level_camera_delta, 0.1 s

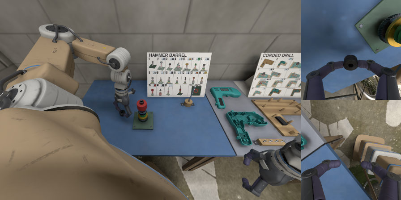R 336 441 50, 0 100 0, -58 0 -81, 46, tips 0 -32 130, 0 31 131. L -160 479 326, -14 97 -18, 79 0 -62, 27, tips 0 22 129, 0 -22 129. Base. Head 43 48. Camera 541, 0 74 67, 100 0 0

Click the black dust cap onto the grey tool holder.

R500500500500500500499t500500500i500500500 L503440499499498501485t500486492i500522488 E499500
